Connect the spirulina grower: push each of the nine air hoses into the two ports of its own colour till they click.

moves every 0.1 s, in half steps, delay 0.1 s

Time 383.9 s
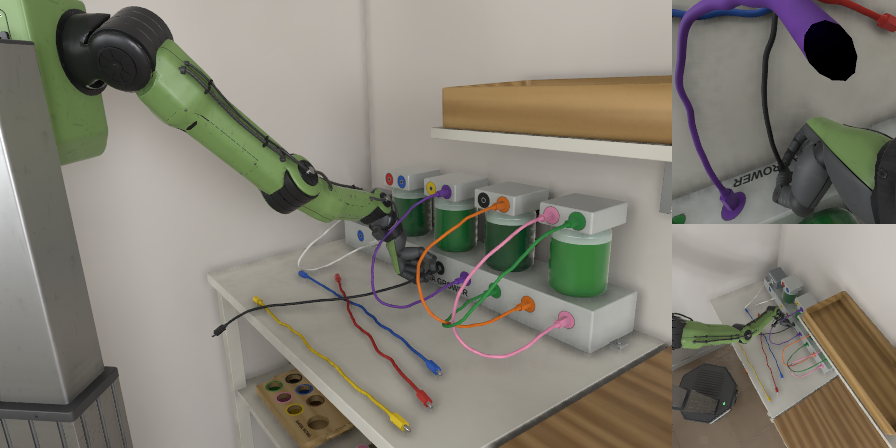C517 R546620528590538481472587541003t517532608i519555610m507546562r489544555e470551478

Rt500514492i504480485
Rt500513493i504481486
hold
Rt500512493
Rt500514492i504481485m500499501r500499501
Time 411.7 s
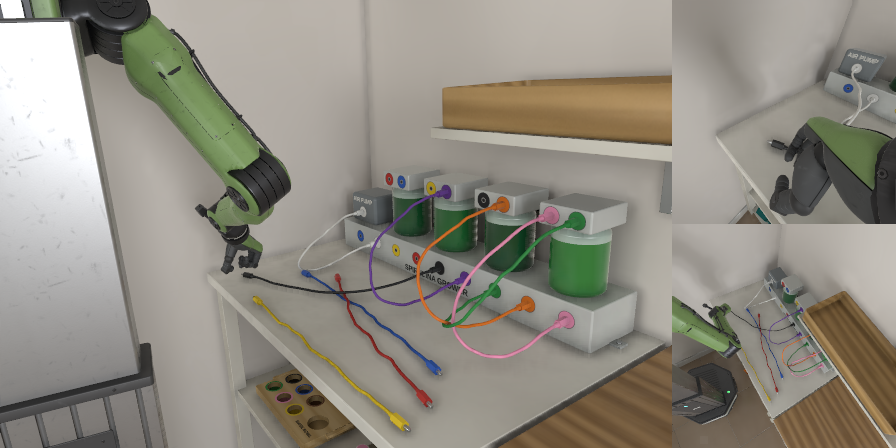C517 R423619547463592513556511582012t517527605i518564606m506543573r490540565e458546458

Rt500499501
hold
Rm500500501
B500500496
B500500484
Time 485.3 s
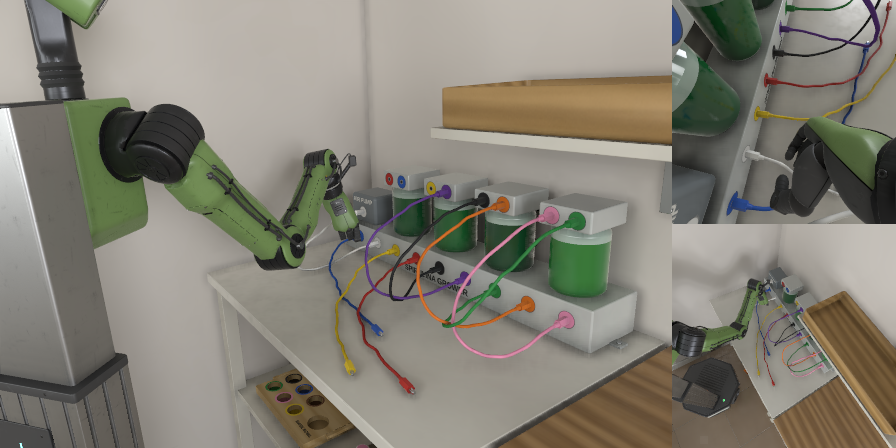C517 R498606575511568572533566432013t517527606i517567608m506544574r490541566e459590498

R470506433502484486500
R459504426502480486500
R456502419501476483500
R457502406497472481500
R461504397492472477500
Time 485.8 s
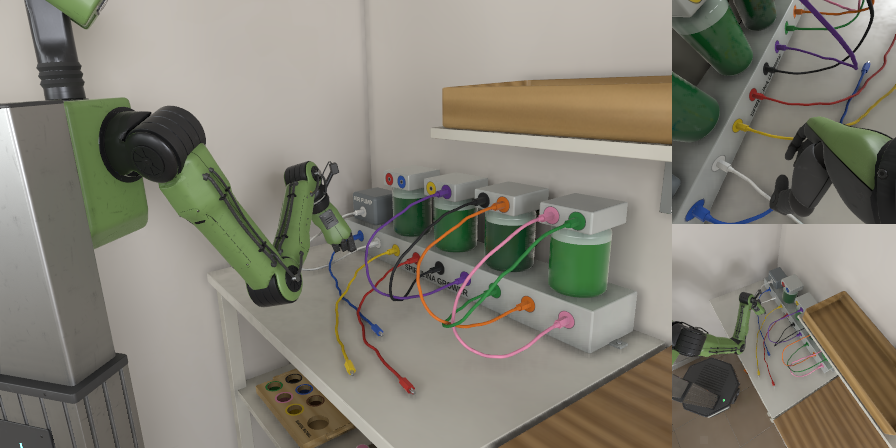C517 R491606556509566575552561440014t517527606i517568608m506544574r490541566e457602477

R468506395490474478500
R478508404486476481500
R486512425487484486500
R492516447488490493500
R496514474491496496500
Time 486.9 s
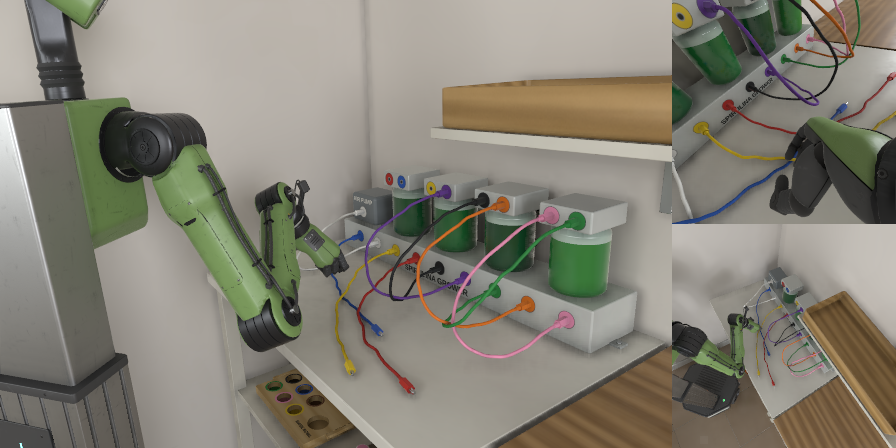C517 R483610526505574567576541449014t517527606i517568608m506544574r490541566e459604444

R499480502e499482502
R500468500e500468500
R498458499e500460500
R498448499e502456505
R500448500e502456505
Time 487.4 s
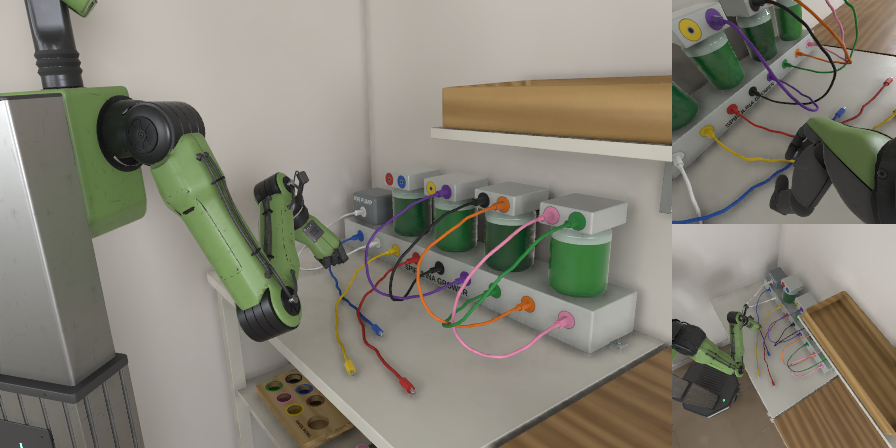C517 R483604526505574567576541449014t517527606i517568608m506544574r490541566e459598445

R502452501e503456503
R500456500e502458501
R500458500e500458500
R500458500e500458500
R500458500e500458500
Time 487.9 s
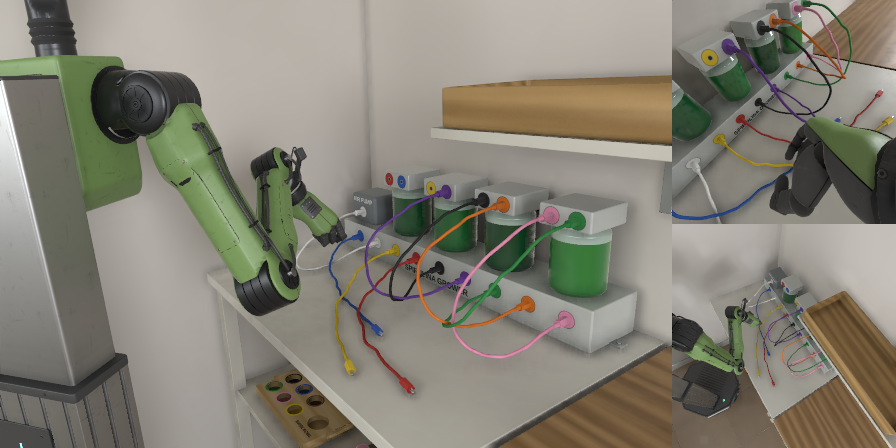C517 R483591526505574567576541449014t517527606i517568608m506544574r490541566e459586446

R500458500e500458500
R500458500e500458500
R500458500e500458500
R500458500e500458500
R500458500e500458500
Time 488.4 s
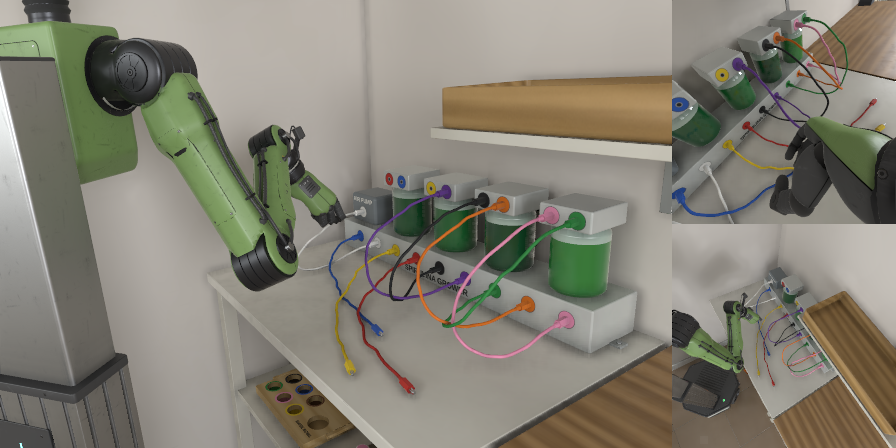C517 R483580526505574567576541449014t517527606i517568608m506544574r490541566e459575446

R500462500e500458496
R500472500e498460490
R501486498e497476492
hold
R500500500
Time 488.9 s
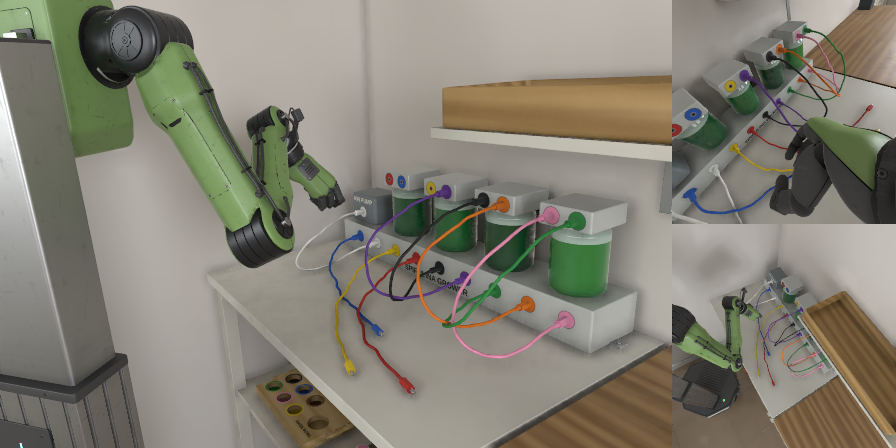C517 R483572526505574567576541449014t517527606i517568608m506544574r490541566e459565444

hold
hold
hold
B498500505
B495500517
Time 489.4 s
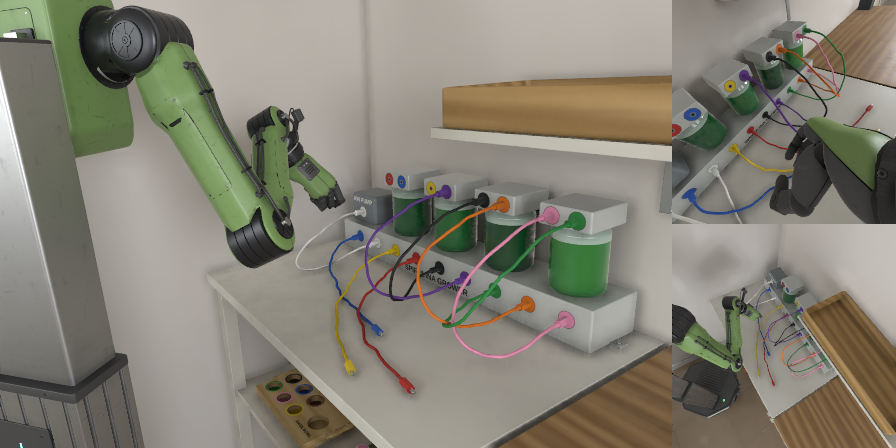C517 R483572526505574567576541449014t517527606i517568608m506544574r490541566e459565444

B490500531
R497498501 B485499543
B481499553
B479499559
R498500499500500500500 B478499564
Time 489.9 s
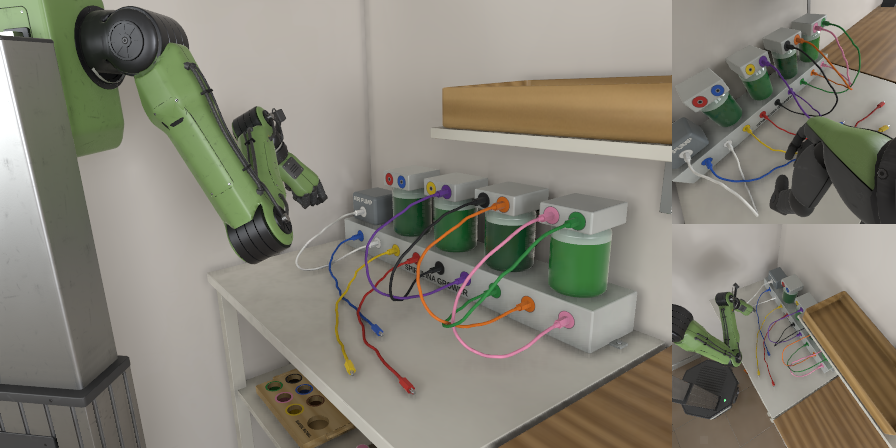C517 R469572535495574567582541461014t517527606i517568608m506544574r490541566e457565451

B477499567
B478499565
B479499561
B482499554
B486500544
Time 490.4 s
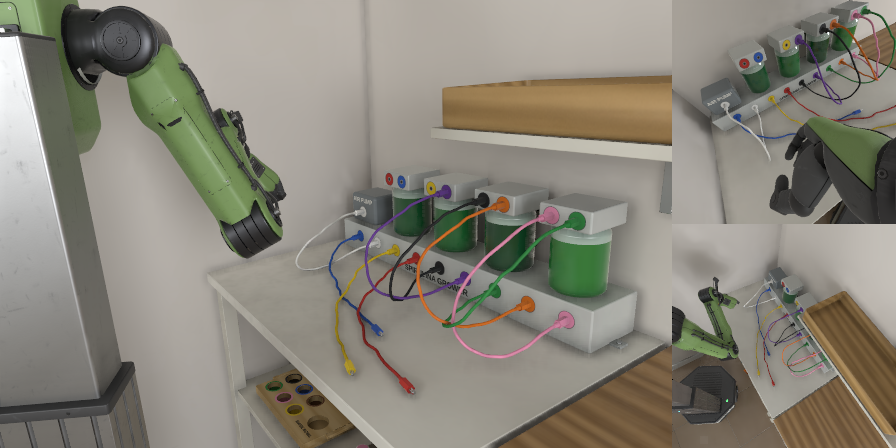C517 R442572544478574564589541483014t517527606i517568608m506544574r490541566e452565459

R500500500 B490500531
R501500502 B495500519
hold
R500500500
R500502500
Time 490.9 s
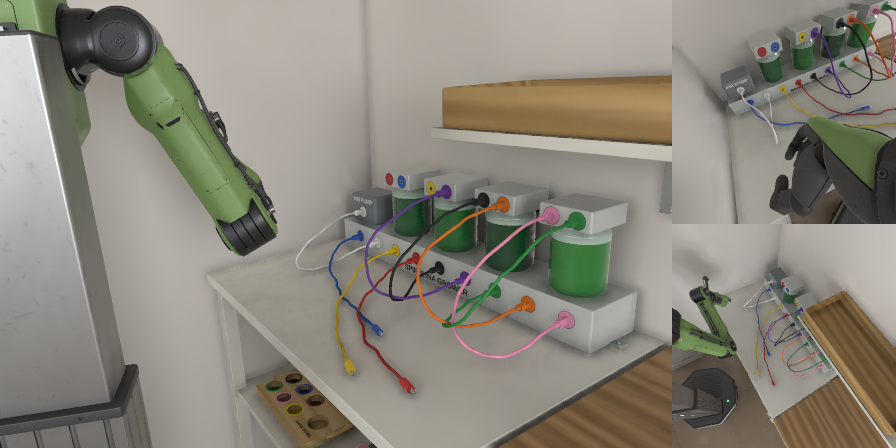C517 R432571545472574561591541492014t517527606i517568608m506544574r490541566e450565462

hold
hold
hold
hold
hold
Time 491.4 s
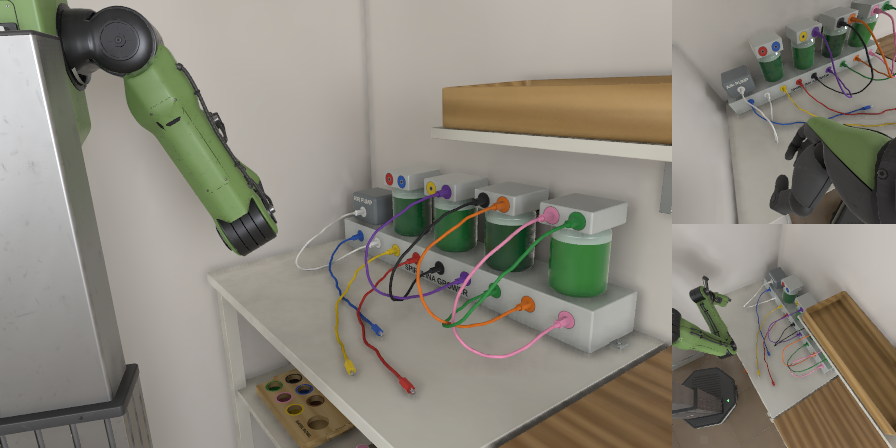C517 R432572545472574561591541492014t517527606i517568608m506544574r490541566e450565462

R507520487492498496500
R516542472483494491500
R525564455475492487500
R534576443468490485500
R538580435462490484500
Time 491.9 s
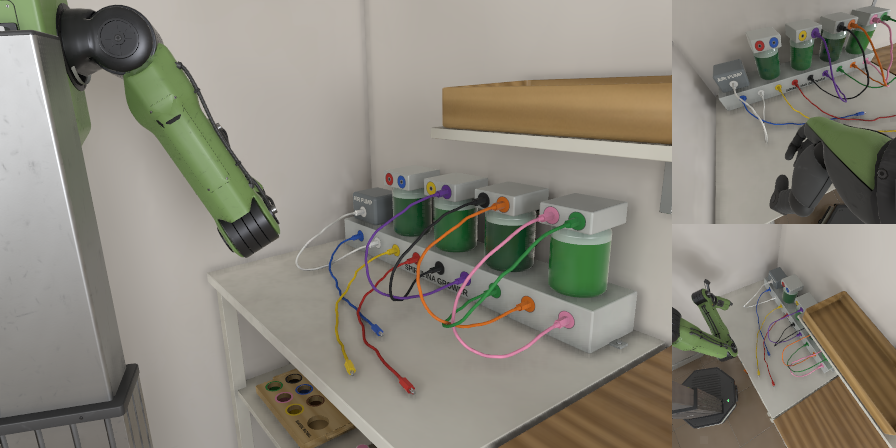C517 R435580539474582552593535491014t517527606i517568608m506544574r490541566e452564457

R538576429462490484500
R539572426463490486500
R541566422465490487500
R543562418465492487500
R543558415463492488500
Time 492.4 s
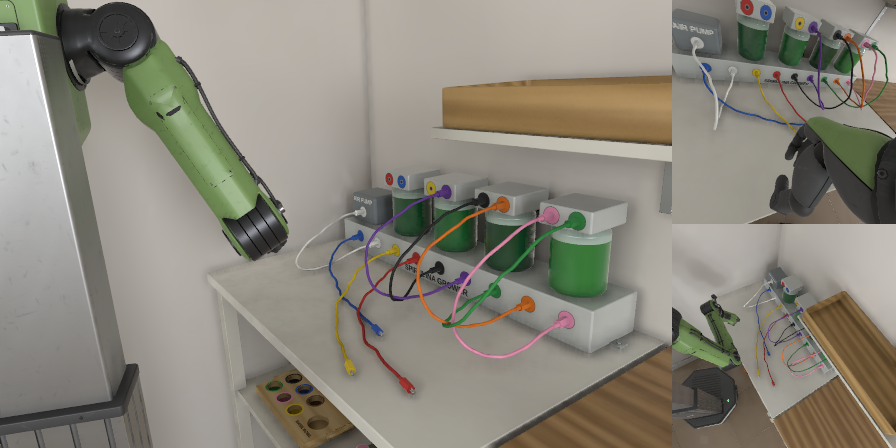C517 R445601519483597519598519491014t517527606i517568608m506544574r490541566e457561445

R543552413463492488500
R546546410463492488500
R549540410463490488500
R551536409464490490500
R552528408464490490500
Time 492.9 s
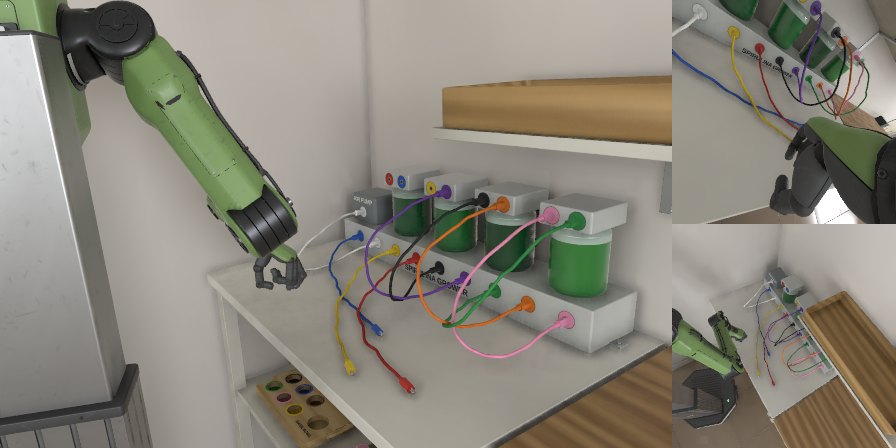C517 R458614494493599485600506495014t517527606i517568608m506544574r490541566e462556434

R555522406463492488500
R558516406463492488500
R560510407464490490500
R564502409463488491500
R565496411463488491500
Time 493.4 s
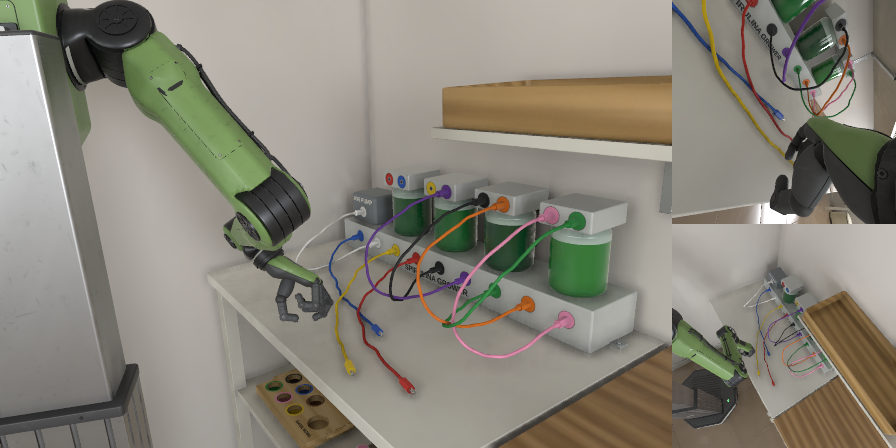C517 R473620468505588453600496503014t517527606i517568608m506544574r490541566e468548425

R564492417463488491500
R561488422467490493500
R553486438472490494500
R541488455479492496500
R523492477488496497500
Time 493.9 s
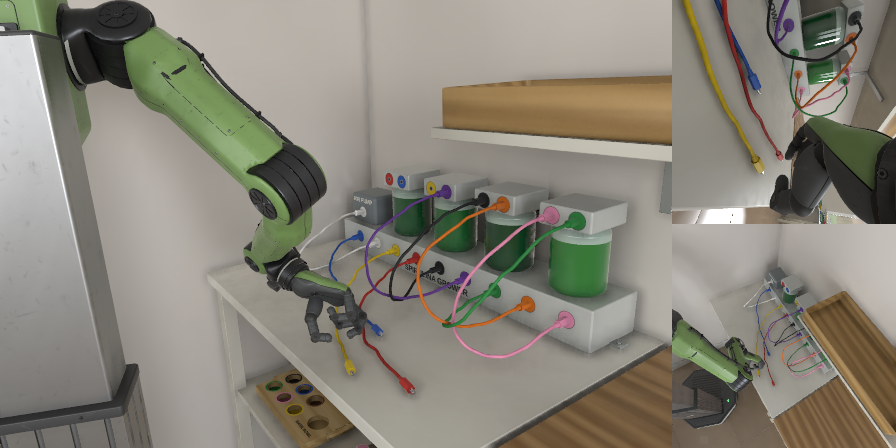C517 R490617446516569429598493516014t517527606i517568608m506544574r490541566e474539420

hold
hold
hold
hold
hold
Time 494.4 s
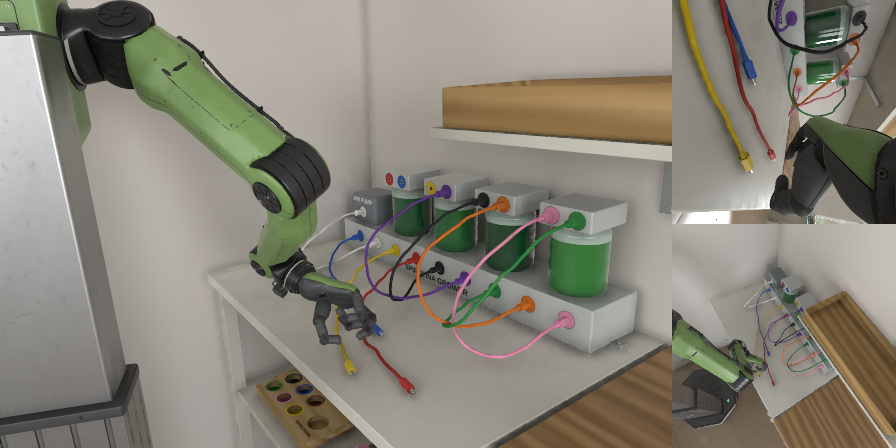C517 R493616443518565426598492518014t517527606i517568608m506544574r490541566e475538420

R500514503500502503500
R501530507501504504500
R499546508503506508500
R499556508502506509500
R499552506502506509500
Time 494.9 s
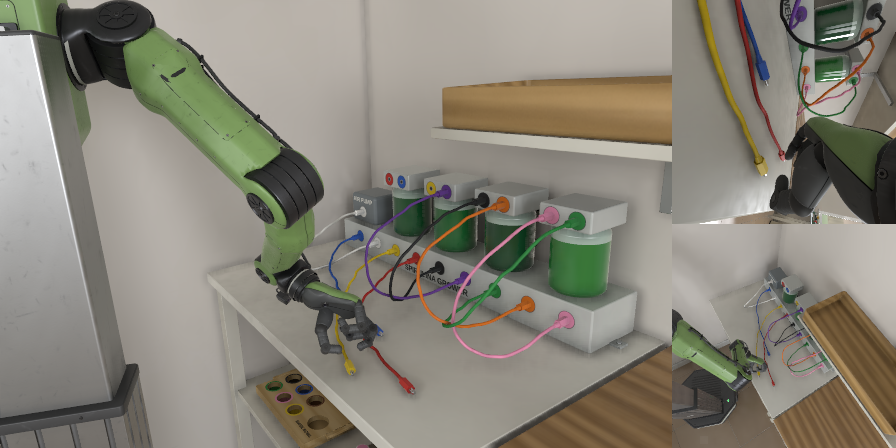C517 R493623444514566426599496515014t517527606i517568608m506544574r490541566e473541421

R498540504502504506500
R498524501501502504500
R498512501t500504500i500496500
R500504500t500505500i500495500
Ri500495500
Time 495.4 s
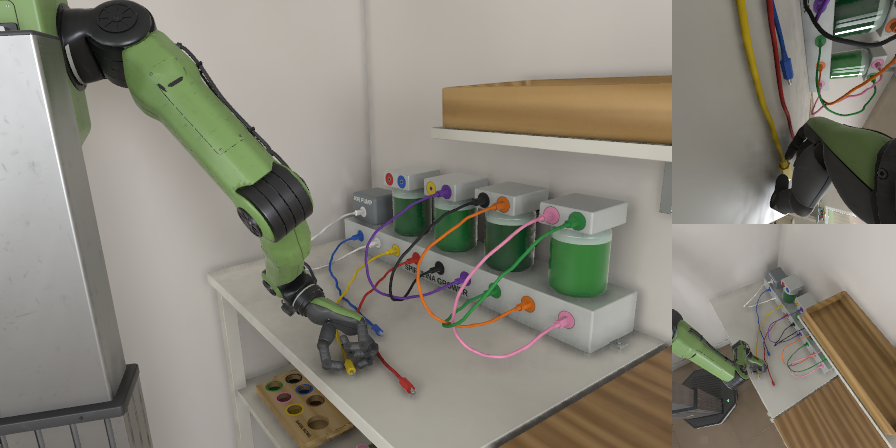C517 R492631445509567426599500512011t517528606i517566608m506544574r490541566e469547424

R500502500i501495500
Ri501495500
Rt501501500i501495500
Rt501502500i501495500
R499504498t500503500i500494500
Rt500503500i500497500
Rt501504498i501494497m500500499r500500499
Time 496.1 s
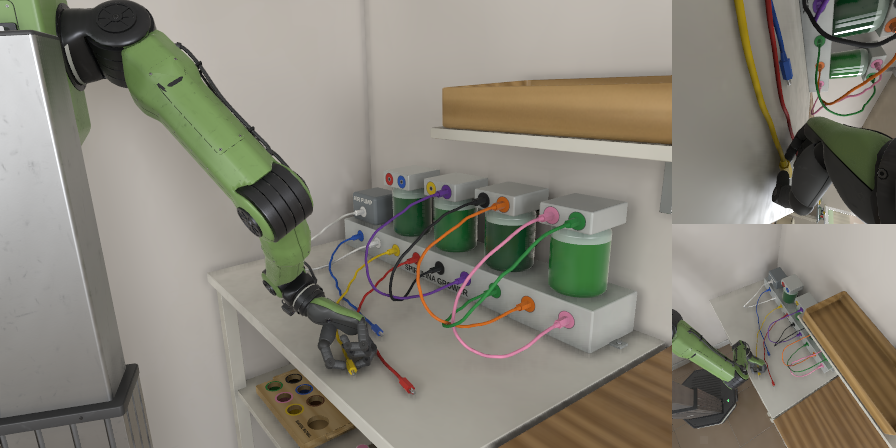C517 R493631445509567426599500512005t517533606i518561608m506544574r490541566e469547424

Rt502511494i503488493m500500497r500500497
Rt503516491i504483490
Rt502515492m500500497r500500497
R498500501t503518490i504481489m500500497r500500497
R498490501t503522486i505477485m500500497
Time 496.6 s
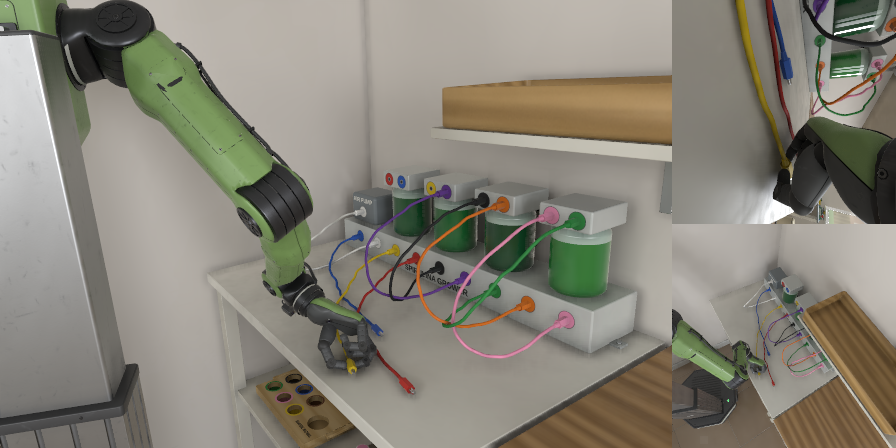C517 R493631445509567426599500512002t517535605i518560607m506544571r490541563e469547424

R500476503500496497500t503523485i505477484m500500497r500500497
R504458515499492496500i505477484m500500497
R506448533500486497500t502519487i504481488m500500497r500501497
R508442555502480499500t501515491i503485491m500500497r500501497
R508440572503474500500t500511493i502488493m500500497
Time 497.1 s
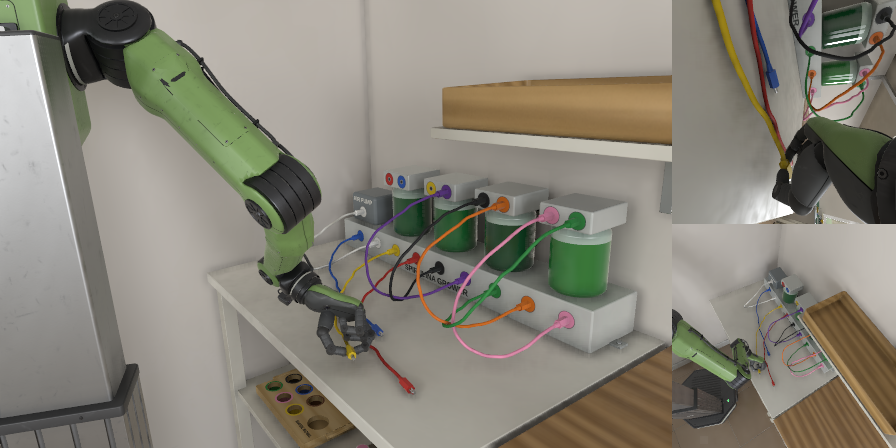C517 R493624448515567427598498518002t519535607i518559608m506544566r490541559e473543423

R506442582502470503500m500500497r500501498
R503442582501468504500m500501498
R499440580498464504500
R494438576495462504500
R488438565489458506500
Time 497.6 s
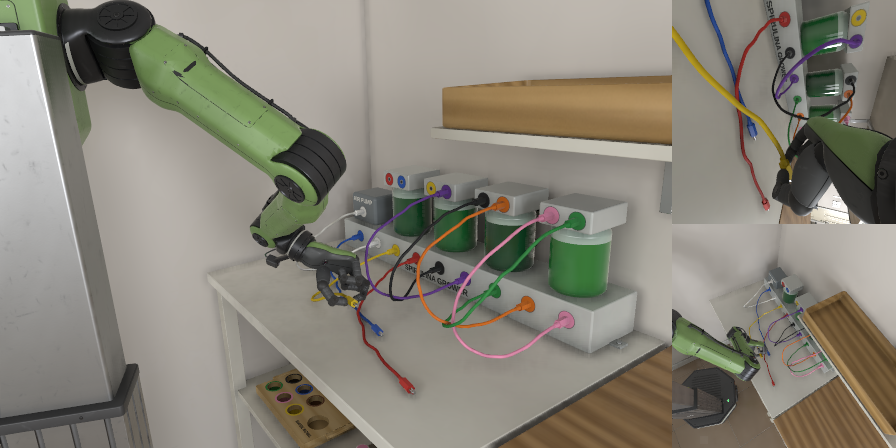C517 R495608469532568435590500545002t518534606i518559608m506545562r490542556e482535431

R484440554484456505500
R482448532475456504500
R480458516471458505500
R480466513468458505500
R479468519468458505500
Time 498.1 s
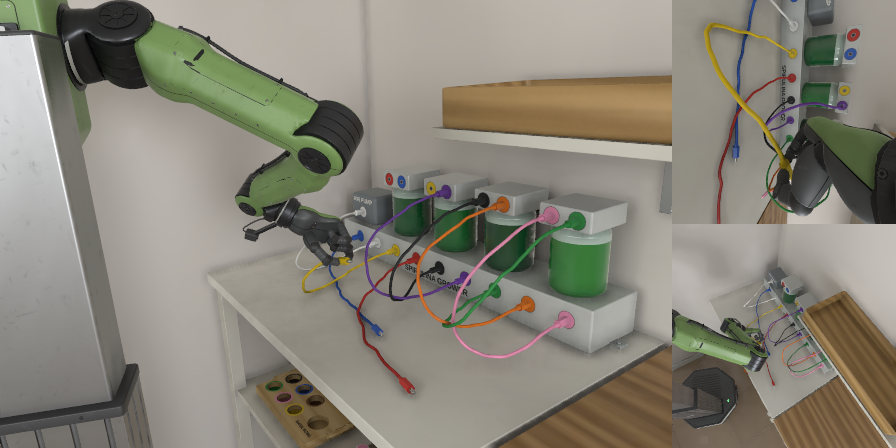C517 R492593482554560441565515574002t518534606i518559608m506545562r490542556e489526438

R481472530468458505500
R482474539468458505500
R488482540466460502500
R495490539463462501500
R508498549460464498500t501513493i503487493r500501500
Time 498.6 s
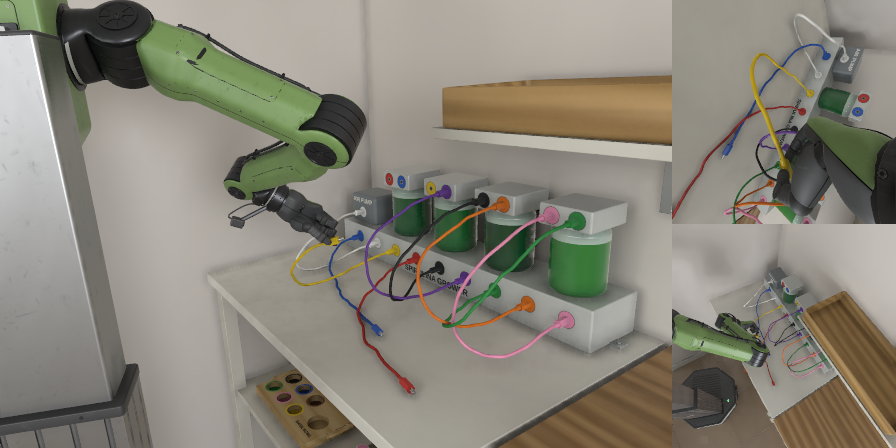C517 R488585490574545450533541585002t518534606i518559608m506545562r490542556e490525443

R519498564459466497500t501516491i503485491
R536496571458470492500t501518489i502483489
R551492574459476489500t503520487i501481487
R564488569460482488500t504522485i502479484
R572484563459484489500t505524483i505477482
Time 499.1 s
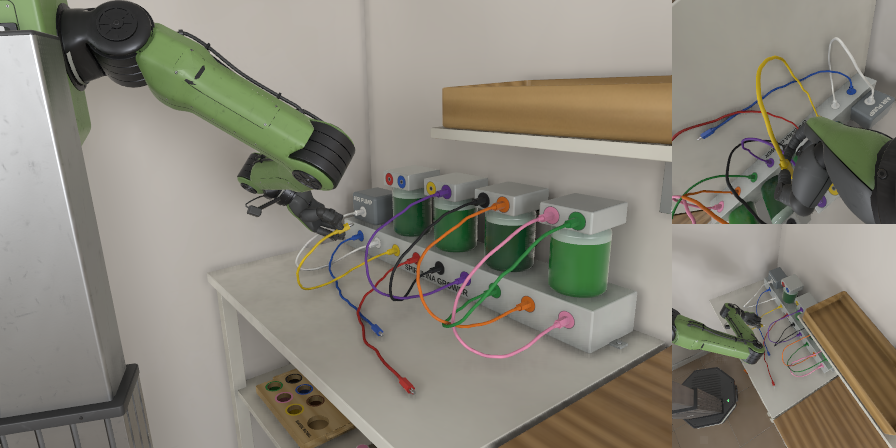C517 R496583507588524459514570570002t516535606i519559608m506545562r490543556e485536450

R577482559457488491500
R581484558456490496500
R581484558456492502500
R582484555455494507500
R580478554453496514500
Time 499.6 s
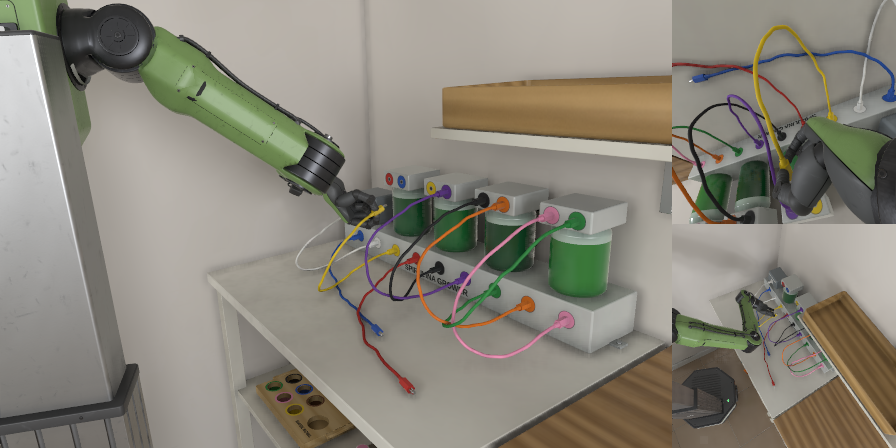C517 R517579523593503463512591539002t518535607i518559608m506545562r490543556e481540465

R577474549455498520500
R566478542466498522500
R557484534480496520500
R544490524493496513500
R531494517499496508500
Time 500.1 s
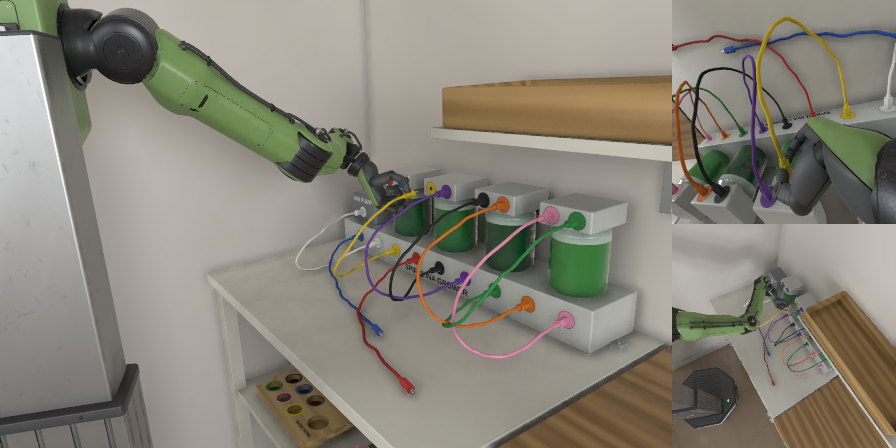C517 R535574535593507463495600507002t519535607i518559608m506545562r490543556e475538486

R515498509t502523483i505478484
Rt501519487i504482488m500501499r500500499
R500500500t500515490i503485491m500501498r500501498
Rt500512492i502489493m500501499
Rr500500499
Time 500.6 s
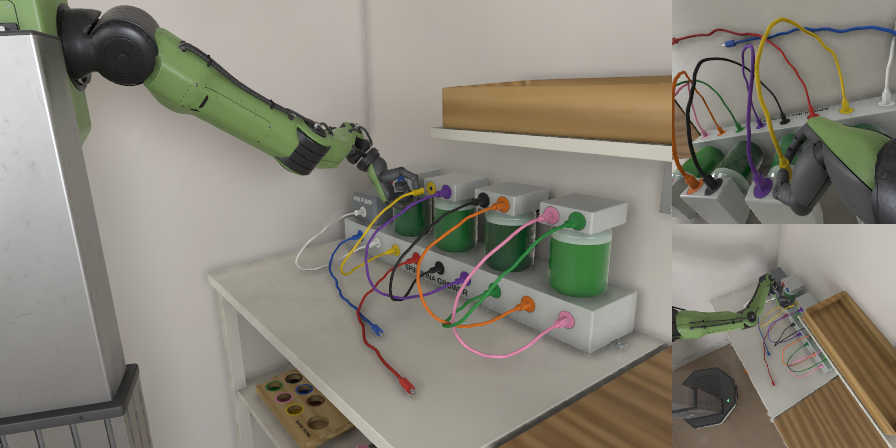C517 R540573538593510465492599506002t518535607i519559608m506546561r490544555e475536489

R506498501m500500501r500500501
R514496504
R515494506501498502500
R511496507
R507500505503500500500
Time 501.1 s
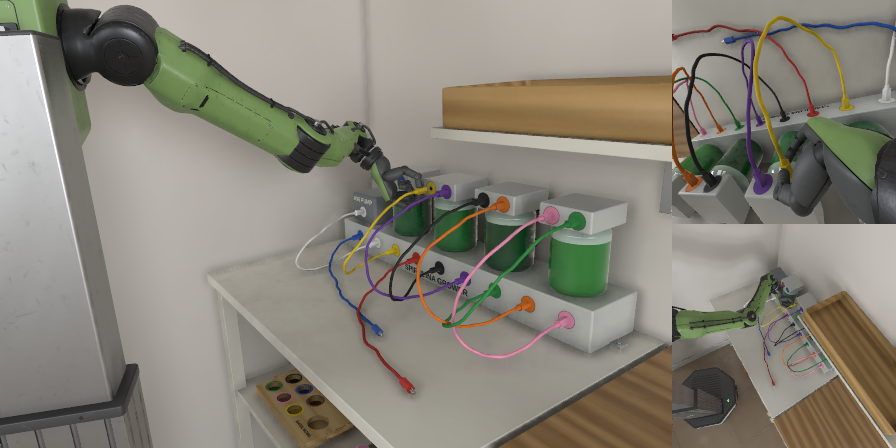C517 R542572538593511466491599506003t517535606i518559608m506546562r490544555e475534491

R505500503
R505500503501500502500
R505500503501500502500
R504498505i503488493m500499501r500499500
Rt502514492i503485492
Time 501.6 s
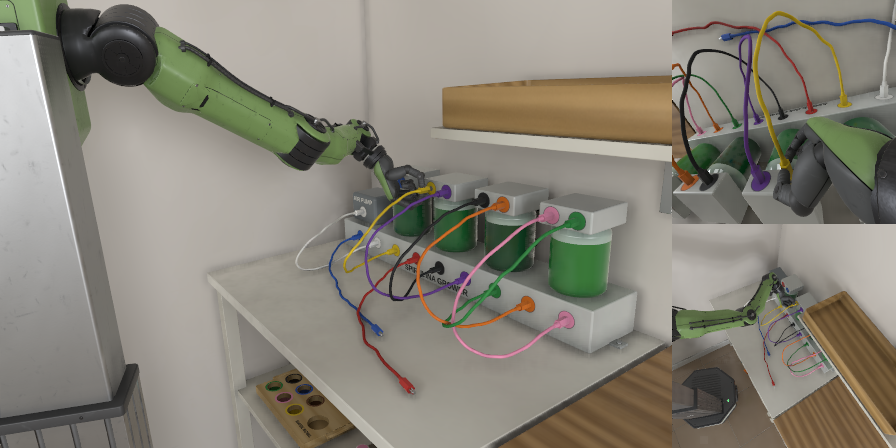C517 R544573539593512466490599508003t517535606i518559608m506546562r490544555e475534492

Rt502517490i503483490
R503502500t502519488i502481487
Rt503522486i504478485
R505500503501500502500t503524484i505476483
R513502507504500502500
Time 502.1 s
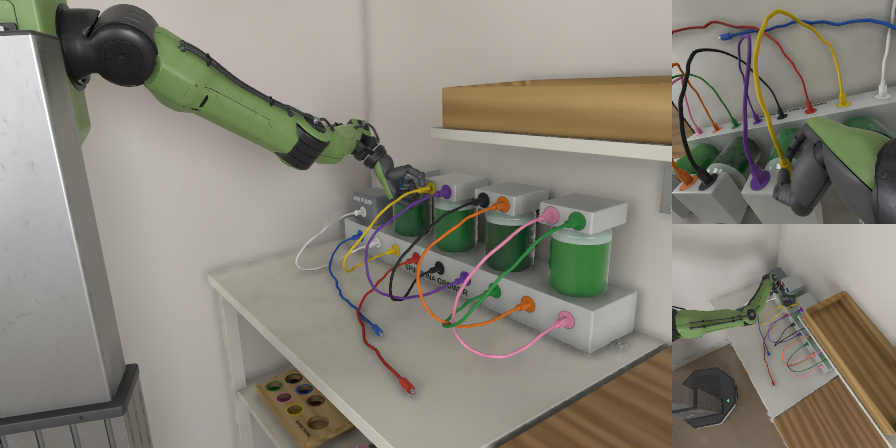C517 R544572539593512466490599508002t518535606i519559608m506545563r490543555e475533492

R517502509t503524483
R515500509504500502500i505477482
R511500507
hold
R501500502
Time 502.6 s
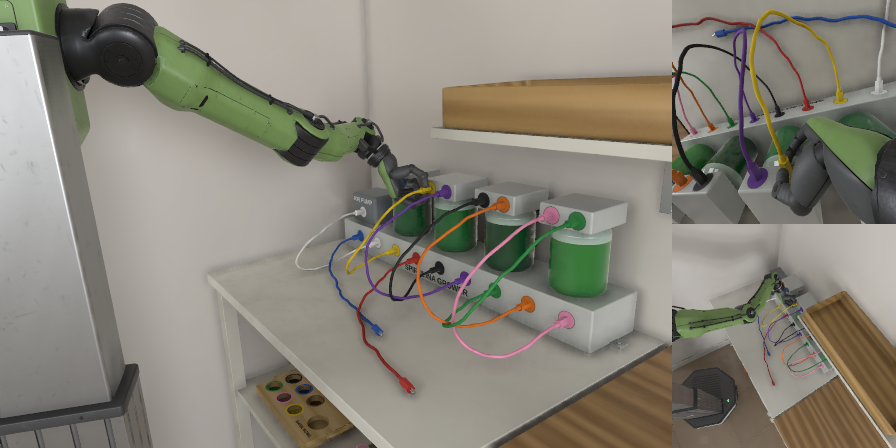C517 R546573541593515466488599511002t519535606i519559608m506545563r490543555e474532494

R495498497497500500500
R493498495496500498500
Rt502523484i505478483
Rt501519488i504481487m500501499r500501499
Rt500515491i503485490m500501498
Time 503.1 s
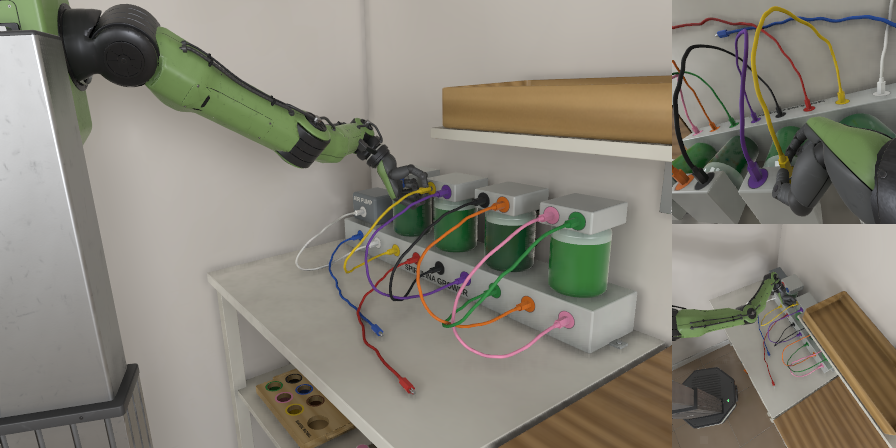C517 R545573540593513466489599509002t519535606i518559608m506545563r490543555e475533493

Rt500512493i503487492
R497500500t500511493
Ri501488493m500500501r500500501
Rt501514492i499487491m500499501
Rt502517491i500485490
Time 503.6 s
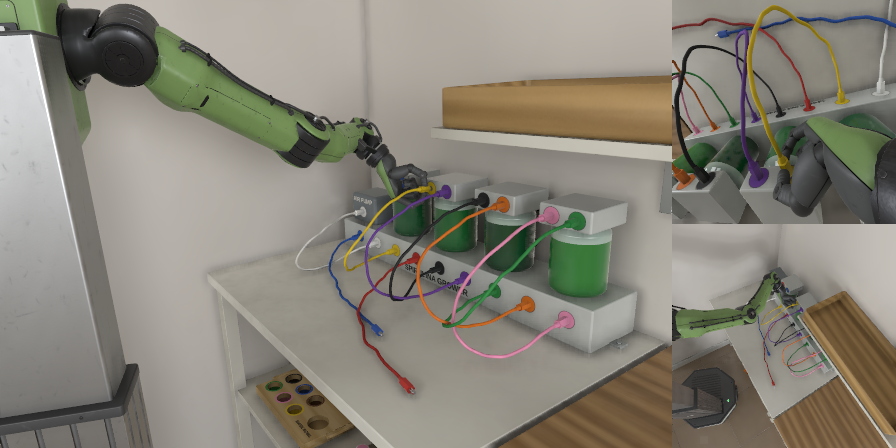C517 R545572540593513466489599509002t517534606i522558608m506546561r490544555e475533493

Rt502509496i502491495
Rt500500499i503499500m500501499r500500499
R493500498499500498500t500498500i502501500
R481502489498500497500t499497500i501503500
R476504486496500495500t500496501i501503499
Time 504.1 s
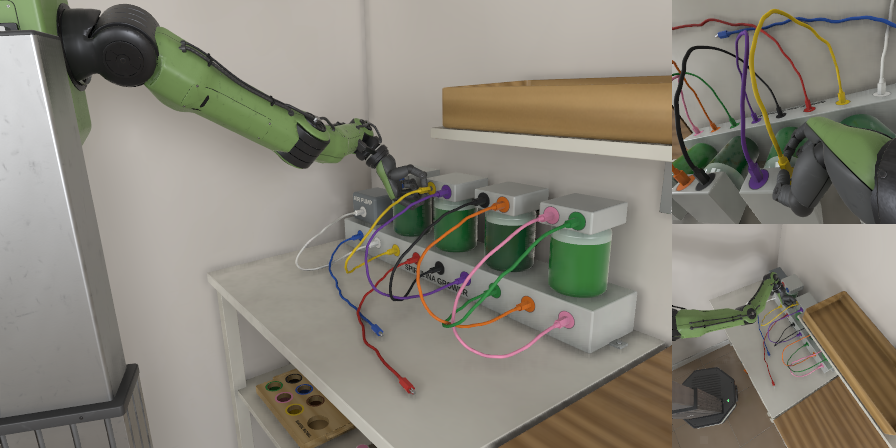C517 R545573540593513466490599509004t517533606i521559609m506546561r490544555e475533493

R477502487496500495500t500497500i501504500m500500501r500500501
R484502490t500499500i499503500m500499503r500499503
Ri498502500m500497507r500499505
Rm500499507r500499505
Ri498500499m500500506r500499505
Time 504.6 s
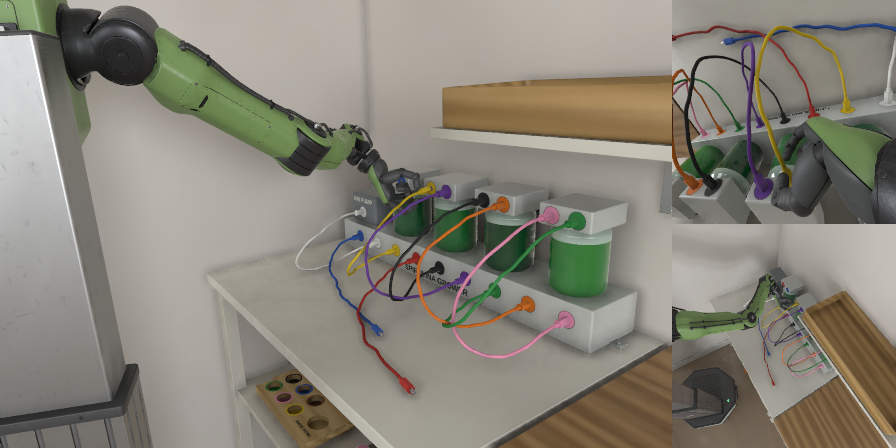C517 R540574537593509465493600506009t517530606i520564609m506544564r490543558e475536489

Rm500500506r500499505
Rm500499505r500499504
Ri499500500r500498503
Rt501505500i500495500r500499502
R500500497t500505500
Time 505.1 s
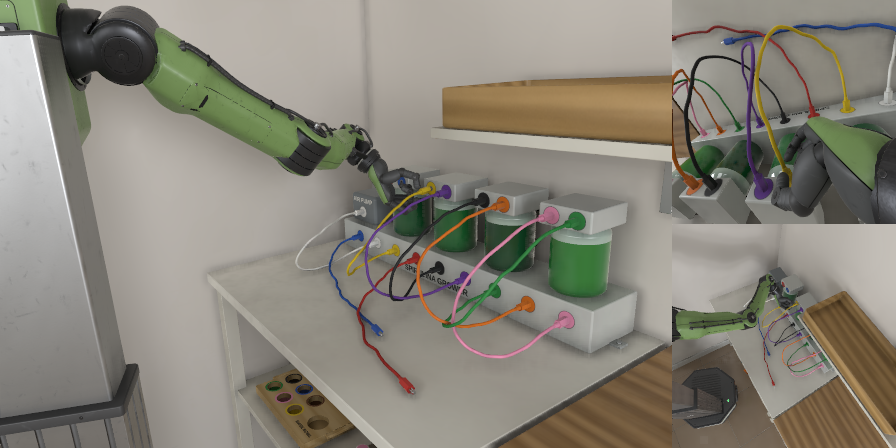C517 R540574537593509465493600507009t517530606i518564608m506543574r490541565e475536489

R502502496t500504500i500495500
R502502499t500502500i500495500
Ri500495500
Rt500501500i501495500
R500498500t500502500i500500499
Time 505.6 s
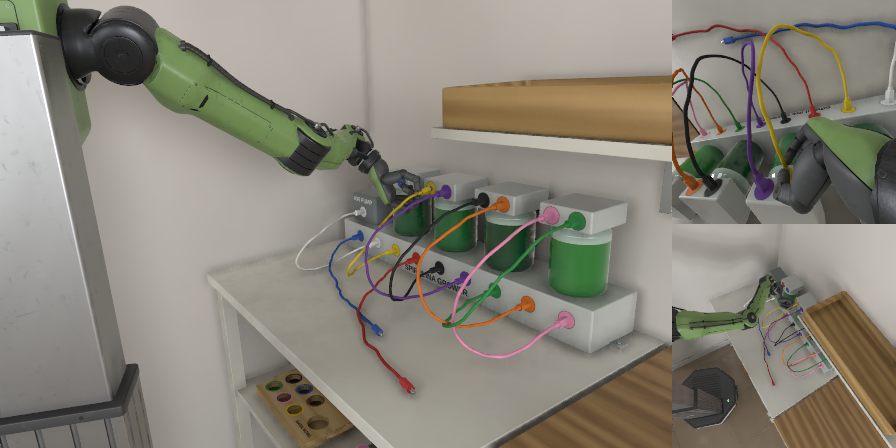C517 R541574537593509465493600507000t518535606i518557608m506543574r490541566e475536489

Rt500500499i500498499
R505498503t501503498i501495498m500500499r500500498
R510496510504500502500t501506496i502491496m500500497r500500497
R514494514507500502500t500507497m500500497
R517496515m500500497r500500497
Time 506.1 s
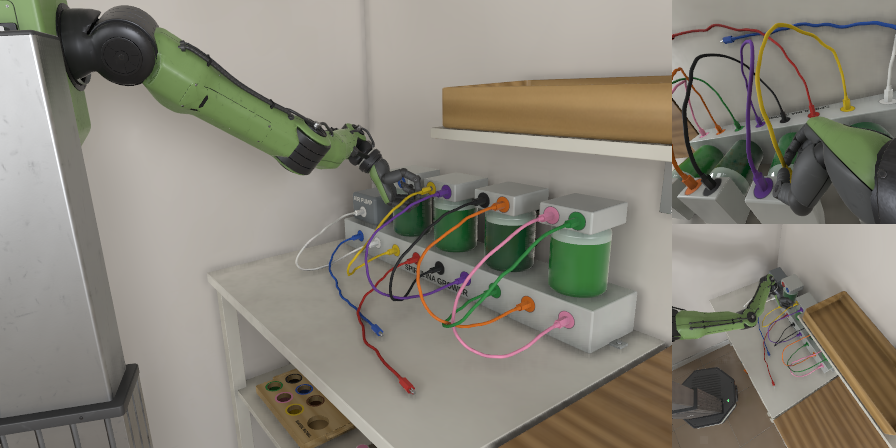C517 R541574538593510465492599507000t519536606i519555608m506543573r490541564e475535490

R520500515504498502500m500500497r500500497
R522502515505498503500m500500497
R526502517m500500497r500501497
R529502518505500503500
R525500519m500500497r500501497
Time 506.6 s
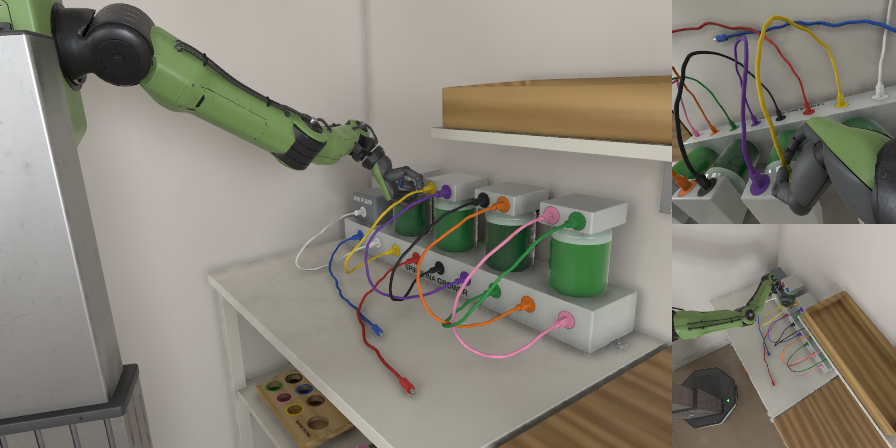C517 R543573539593513465490599511000t520536605i520555607m507543568r490541560e474534493

R525500519
hold
Rm500501498r500501499
hold
hold
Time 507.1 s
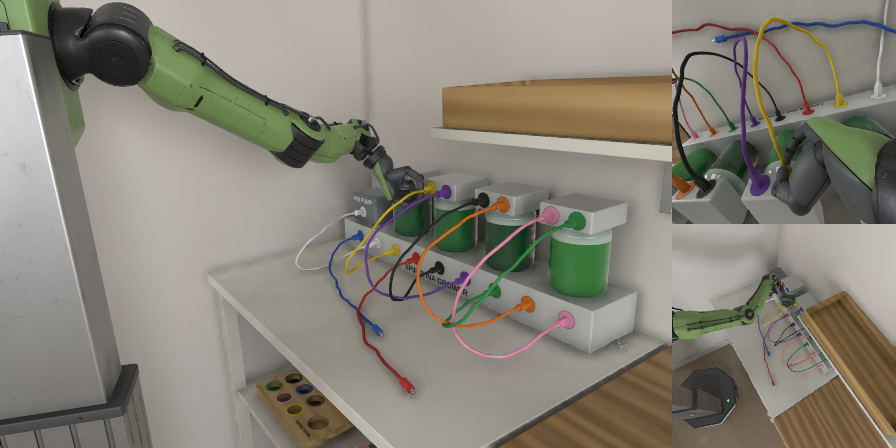C517 R543573539593515465489599512000t520536604i520555607m507544564r490542557e474533494

hold
R513500510498498497500
R501498502495498494500
R495498497493500495500
R492498493
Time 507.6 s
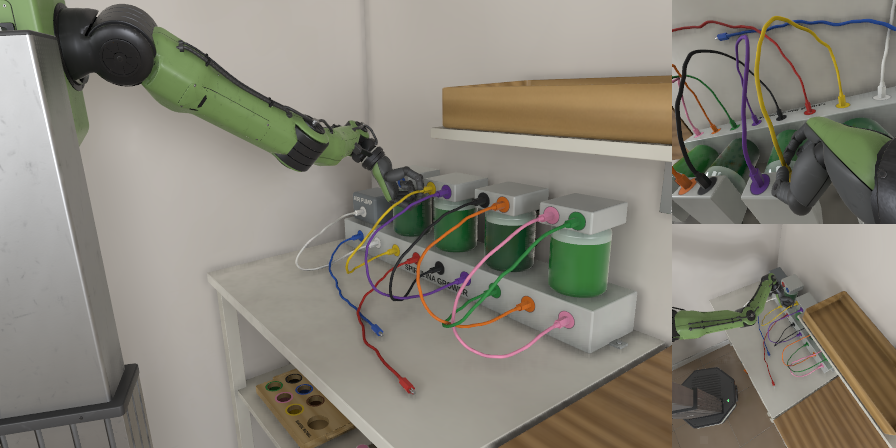C517 R543573539593511466491599509000t520536605i520554608m507544563r490543556e475534492

hold
Rt499508496i500492495m500501499
R499498498
R501498502
Rt500504498i501497497m500500502r500499502
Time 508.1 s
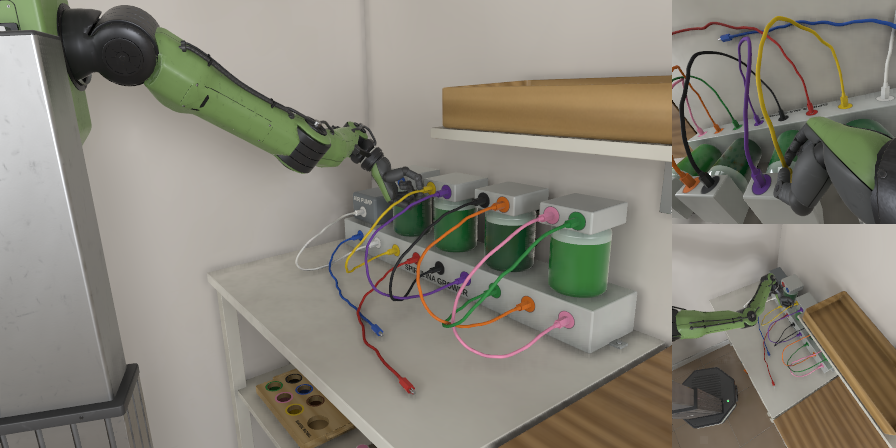C517 R542573538593510465492599508000t518536606i519554608m507545562r490543556e475535490

Rt500496501i500506499m500498507r500498506
Rt500491501i499512500m500499507r500498507
Rt499490501i498512500m500499508r500498507
Rt499492501m500500506
R498500501t500497500i500502500r500500502
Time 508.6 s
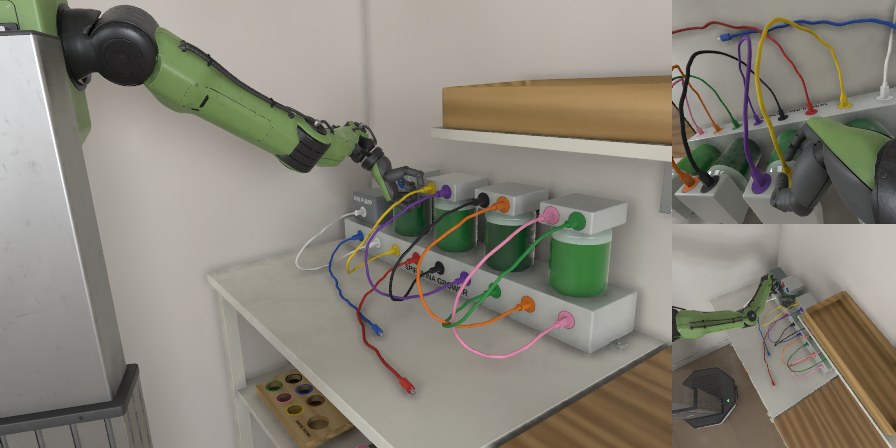C517 R542573539593511466492599508012t517528607i517566608m507543571r490540565e475534490

Rt500500499
Rt500500499
R491498505501500502500
R480498510
R468496515504498499500
R457496511506498498500
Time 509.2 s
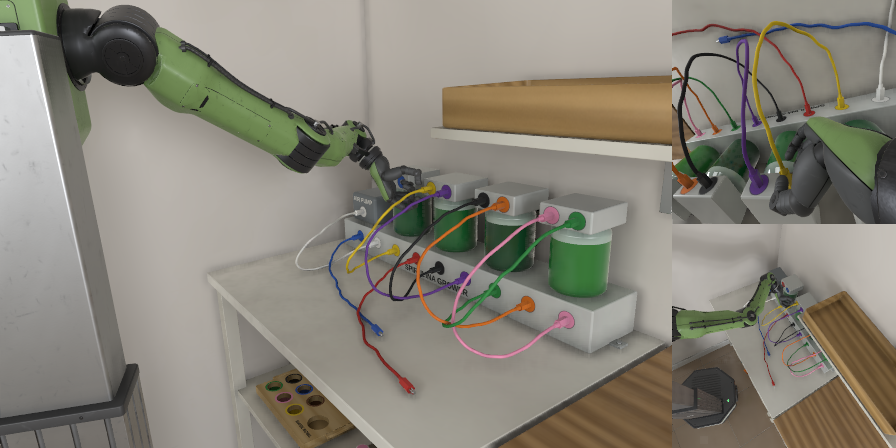C517 R540573540593512466491599509014t517526606i518567608m507544574r490540566e475535491

R445502492511502491500
R435508469516504485500
R419510455525504480500
R405508447534502481500
R400512447539502488500
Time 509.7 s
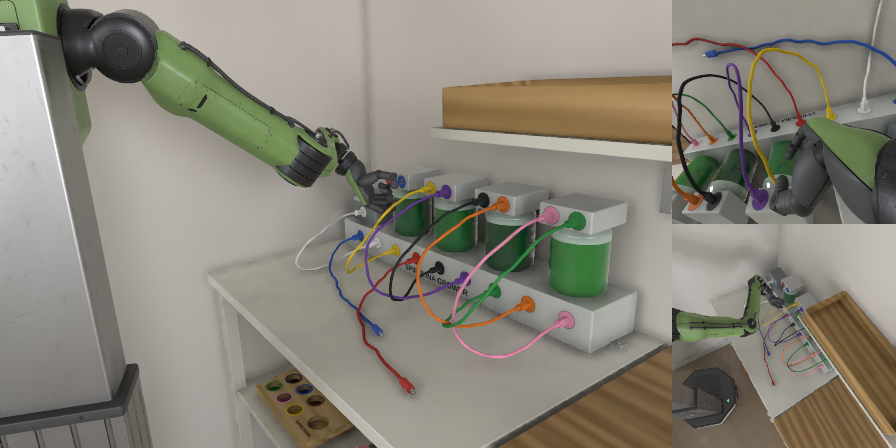C517 R525574536594506466501598522014t517526606i518567608m507544574r490540566e476541479

R403518444538502496500
R412530437534506501500
R426540426531512507500
R440548415526518507500
R454550406526522507500
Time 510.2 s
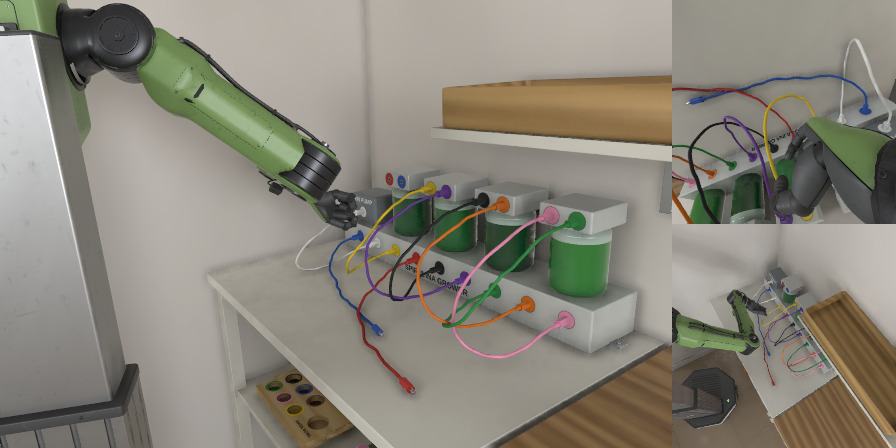C517 R501580520593514466506586552014t517526606i518567608m507544574r490540566e480543459

R469550402527528505500
R483548401527534502500
R499548399527540499500
R512548396528544493500
R523546393525546490500
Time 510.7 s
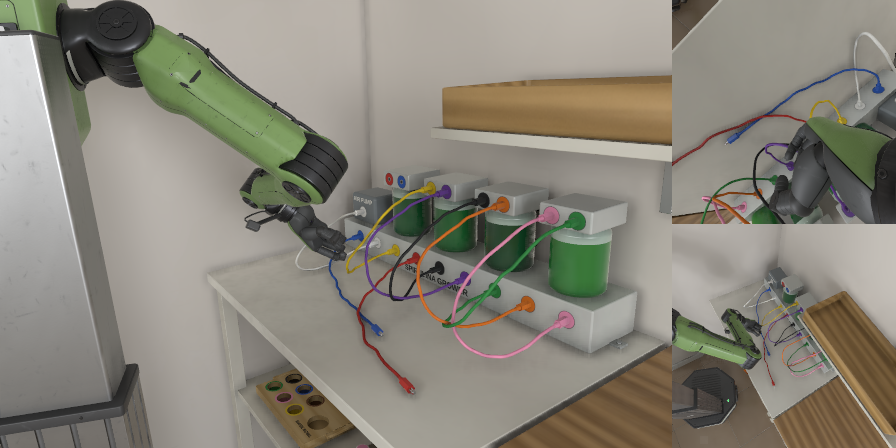C517 R494594493581527448520571568014t517526606i518567608m507544574r490540566e482538442

R528542394526546487500
R533540393529546485500
R537538392531546481500
R540536392534548478500
R540534395538548478500
